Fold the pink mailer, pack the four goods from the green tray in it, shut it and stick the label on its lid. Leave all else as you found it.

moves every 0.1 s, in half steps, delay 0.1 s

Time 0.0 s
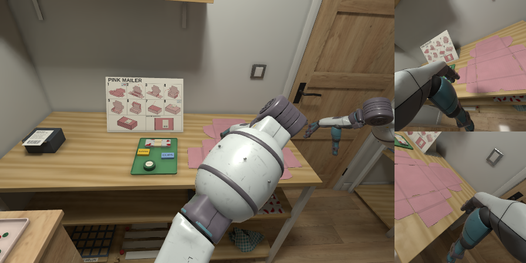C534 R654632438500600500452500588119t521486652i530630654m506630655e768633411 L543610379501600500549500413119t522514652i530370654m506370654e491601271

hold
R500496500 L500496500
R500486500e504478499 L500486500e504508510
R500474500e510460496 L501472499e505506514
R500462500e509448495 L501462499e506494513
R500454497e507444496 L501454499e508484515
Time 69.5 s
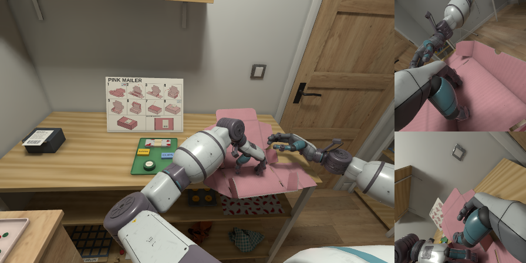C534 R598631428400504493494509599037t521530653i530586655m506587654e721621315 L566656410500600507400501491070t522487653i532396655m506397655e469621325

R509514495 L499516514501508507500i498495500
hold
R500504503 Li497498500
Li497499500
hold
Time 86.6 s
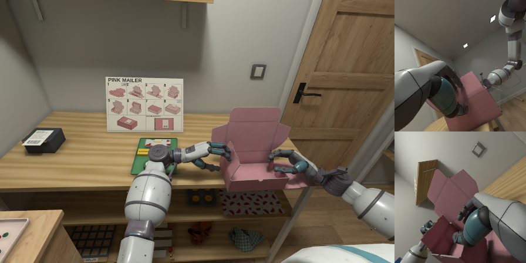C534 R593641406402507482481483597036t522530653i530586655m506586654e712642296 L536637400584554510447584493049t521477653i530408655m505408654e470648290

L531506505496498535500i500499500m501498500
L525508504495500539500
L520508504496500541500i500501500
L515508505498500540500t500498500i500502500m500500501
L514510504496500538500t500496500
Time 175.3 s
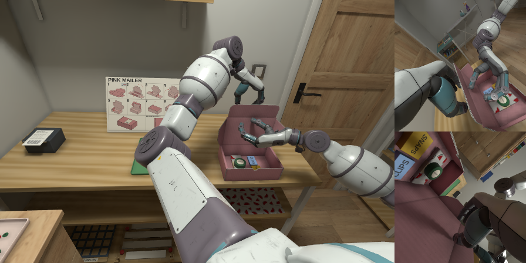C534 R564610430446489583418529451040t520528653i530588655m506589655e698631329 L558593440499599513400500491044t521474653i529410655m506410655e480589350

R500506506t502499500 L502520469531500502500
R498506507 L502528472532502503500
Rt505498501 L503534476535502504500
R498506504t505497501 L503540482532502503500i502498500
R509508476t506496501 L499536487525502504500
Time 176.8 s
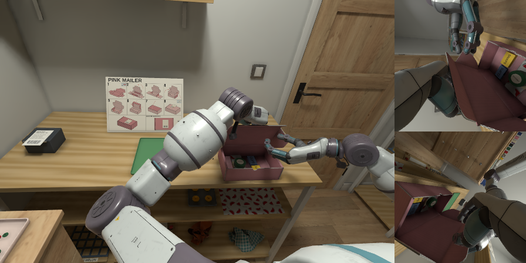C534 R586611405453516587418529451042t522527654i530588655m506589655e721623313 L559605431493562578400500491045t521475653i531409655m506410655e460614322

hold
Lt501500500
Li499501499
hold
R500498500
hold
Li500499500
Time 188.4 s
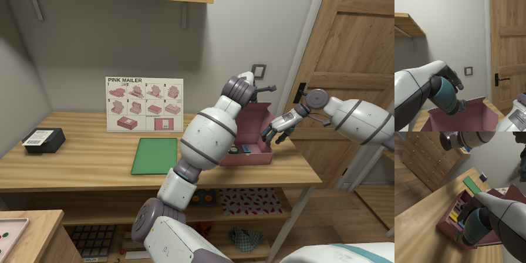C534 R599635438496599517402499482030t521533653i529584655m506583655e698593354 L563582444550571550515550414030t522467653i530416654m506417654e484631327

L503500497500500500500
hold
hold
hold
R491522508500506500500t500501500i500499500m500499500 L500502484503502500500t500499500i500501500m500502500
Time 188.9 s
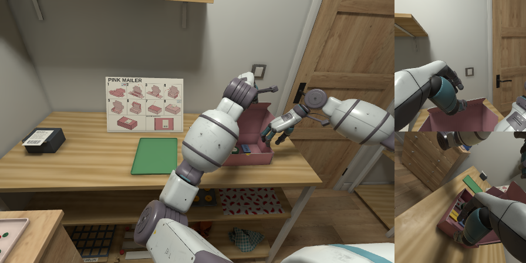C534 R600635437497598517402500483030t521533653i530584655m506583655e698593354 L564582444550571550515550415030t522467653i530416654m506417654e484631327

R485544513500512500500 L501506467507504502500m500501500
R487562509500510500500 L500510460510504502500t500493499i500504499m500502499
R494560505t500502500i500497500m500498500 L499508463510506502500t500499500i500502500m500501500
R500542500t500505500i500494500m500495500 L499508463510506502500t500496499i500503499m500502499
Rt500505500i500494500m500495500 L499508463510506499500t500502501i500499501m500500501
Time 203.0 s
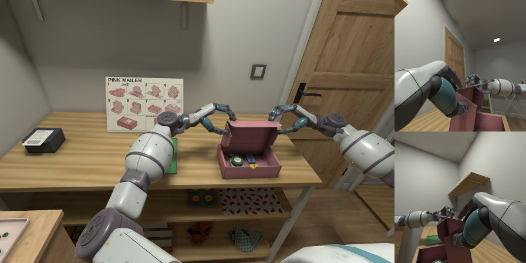C534 R595610431413547484451422539044t521526653i530590655m505590654e700626332 L539610426588547501459579454044t522474653i530409654m506410655e457625309

R503522458537498505500 L504524456537502502500t500499500m500501500
R502524460534498502500t501501500 L505526461534502502500t500496500i500504499m500502499
R500518476521498503500 L503518476521502500500
hold
R499502501 Lm500501500
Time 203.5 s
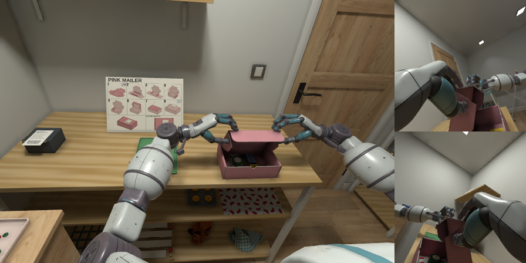C534 R596615423412547497453413517045t521525653i530590655m505590654e700633325 L540615418587547514457587476042t521472653i530409654m506411654e458631302

L501504501
R500504497503500500500 L503506497503500500500i499504500
R501514483514500501500 L505516485514500501500
R502526469528500502500 L506528471528500502500i500504500
R504534465535500504500 L506536465535500504500t500499500i500503500
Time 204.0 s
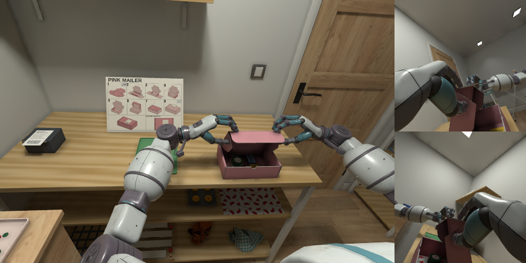C534 R596616421412547500453412510044t521526653i530591655m505590654e700636322 L540616416587546516457588483041t521472653i530408654m506412654e459635299

R503536468535500504500e495534464 L508538466537500502500t501500500i500502500m500499500e513534467
R502536469535500504500i500499499e492530467 L506540471537500502500t501501500e515532471
R502538472537500505500e488530468 L506544473537500502500i500501500e519530473
R500540476537500505500 L506544476537500502500
R500540479534500502500 L504544480534500502500i500502500
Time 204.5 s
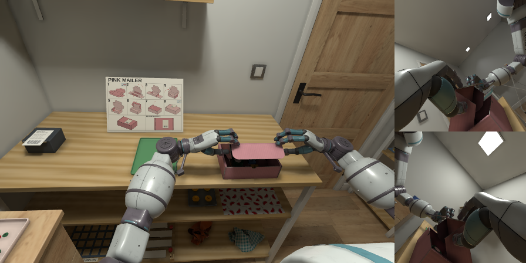C534 R597626413410541516456412481045t521525653i530589654m505590654e697644312 L541626408586540532454588512042t521473653i530408655m506411654e464643290

R499526487521498500500t500502499 L504530489521500503500t501499500i500503499
R499508496508498501500
Rt501503499 Lt501498500
Ri500500501 Lt501497500i500504500m500501500
Rt500503500 Lt501496500
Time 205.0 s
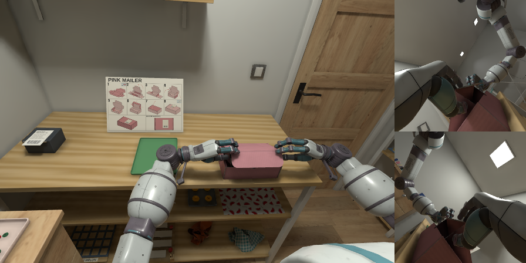C534 R597630411410538520457415469045t522525653i530590654m505590654e696647310 L541630406585537537453585523042t521472653i530408654m506411654e465645289

R509484508 L497494503494500500500i500505500
R531452523t500504500 L485476508480502499500t501497500i499504500
R546432542497500497500t500501500i500499500e523458541 L474460515472502498500t501499500i499503499
R542442559489498491500t500503500i500496499m500499500e520444559 L463454519469500498500t501501500m500499500
R528468571483496483500t500506499i500494499m500497500e510438571 L460456522467498499500t500499500i500503500m500501501
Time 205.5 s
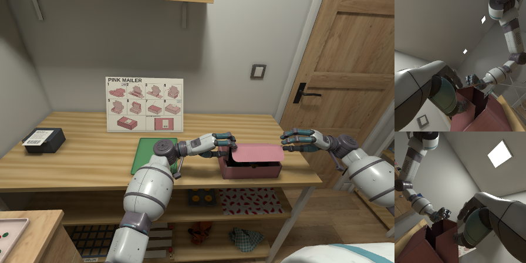C534 R605619419411541519455415472041t522528653i530588655m505590654e699639318 L536623408586542529454589508039t522471653i529410654m506412654e461640292

R508490578477496477500t500500501i499500500m500498500e496436581 L462454520467496499500t499503501i501500501m500498501
R495502579476496473500i500502500e486432584 L472450517470490502500t499503500
R491506577475496472500e476430585 L488448508477484507500i500499500
R491506577475496472500t500499500e466428586 L501444499481478512500
R487510579473496470500e454426586 L507446493482476513500e438442472
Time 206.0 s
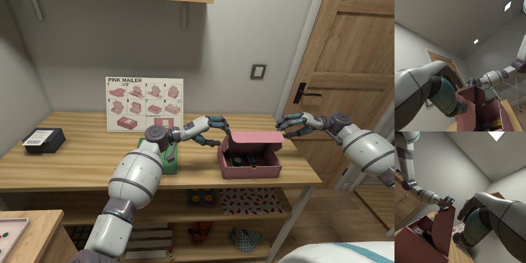C534 R605620439422563502438423487040t521528654i530588654m506588654e694621341 L531611412581552526451585481043t521474653i530410655m506410655e449628291

R473516572478498472500e441432579 L509444495482474513500e436430476
R448528556483498478500e434450564 L510444496484474512500e437420483
R424542535488498484500 L519450497482476513500
R407550513 L534458499480480510500
R401550500 L554470503477486507500
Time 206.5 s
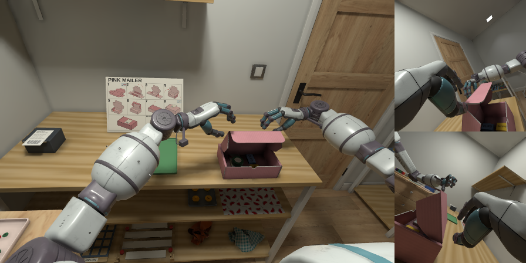C534 R591628451434574490426433496040t521528653i530588654m506588654e675611356 L535598411568566531449574455043t521474653i530410655m506410655e433607289

R401556494e450528501 L576492507473492503500
R407548491e455524500 L590504514473498500500
R420536485e466524495 L597512516472500498500
R432524480e476524491 L595512514472500498500
R438520475e482522489 L597510513472500498500
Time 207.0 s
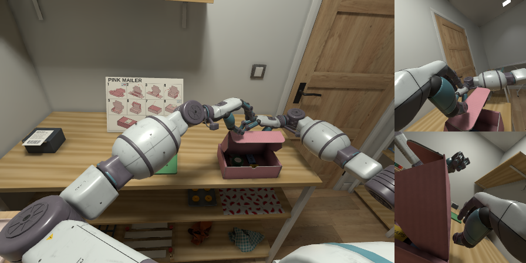C534 R568639448434574490425433496040t521528653i530588654m506588654e664617356 L557599414568572514451559436043t521474653i530410655m506410655e437597305

R450514477 L579508510477500499500
R474506488 L542504505
hold
L499500499500500500500
hold
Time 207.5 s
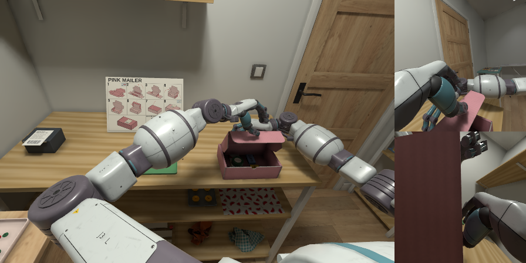C534 R561641445434575491425433496040t521528653i530588654m506588654e662619355 L567600416569572507451553430043t521474653i530410655m506410655e442596313

hold
hold
hold
L503500500
hold
hold
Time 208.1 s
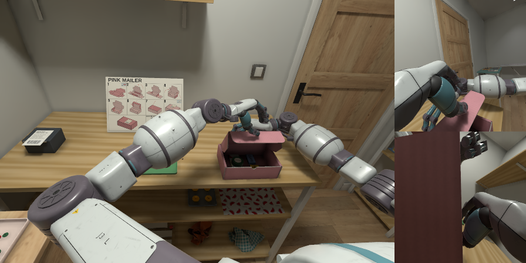C534 R561641445434574491426433496040t521528653i530588654m506588654e662619355 L568600416569572507451553430043t521474653i530410655m506410655e442596313

hold
L502522496497498500500
R500500497 L502546490494498500500
L504558486494498500500e497514487
R500500497 L502556485
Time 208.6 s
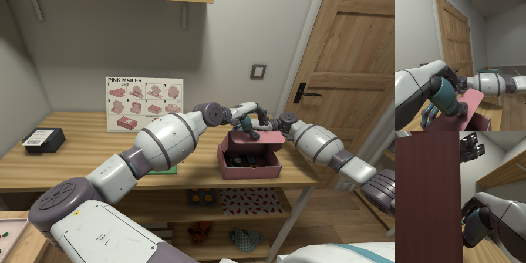C534 R561641444434574491426433496040t521528653i530588654m506588654e662619355 L568606414569572505452551429043t522474653i530410655m506410655e442598312

R500500497500498500500 L502556485503500500500
R500502497 L502558487506500500500
L502556493511500501500
Rt502500499 L502558493517500501500t498500501
L504558486521500503500e503536473
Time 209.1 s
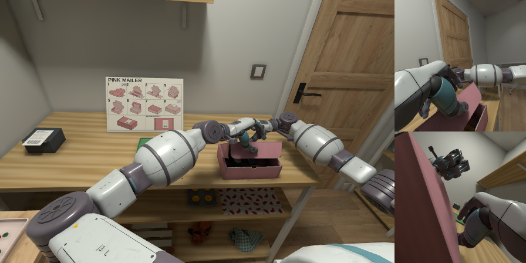C534 R561641444434574490426433495040t520528653i530588654m506588654e662619355 L568620411568572509452554431044t523474653i530410655m506410655e442606306

L505554482521500503500e502536469
Rt503499500 L503548482517500501500t496500500e503536470
Rt503499501 L502544485511500501500e504534475
L502528490t496499499e505522485
L501510499503500500500t496499499e503510495
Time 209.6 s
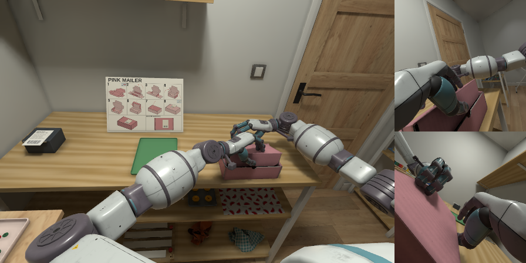C534 R561641444434575490426433495039t520528653i530588654m506588654e662619355 L569633407567572520451563439045t522475654i530410655m506409655e442614299

Rt503499501 L501502501t496498499e501502501
Le501500501
Lt496497499m500501499
Rt504499500 L500500503497502500500m500502499
L500500500486502499500i500501500
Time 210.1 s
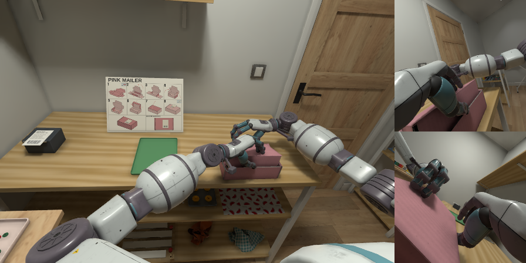C534 R561641444434574490426433495040t521527654i530588654m506588654e662619355 L569633407567571520451563439045t521475653i530410655m506409654e443614299

L499500499475500498500
L499502496469500498500t497497499m500503500
L499504496466502498500t498496499
Rt502500500 L499504496466502498500m500505500e497474521
Rt501500500 L500508494469500498500t500497500
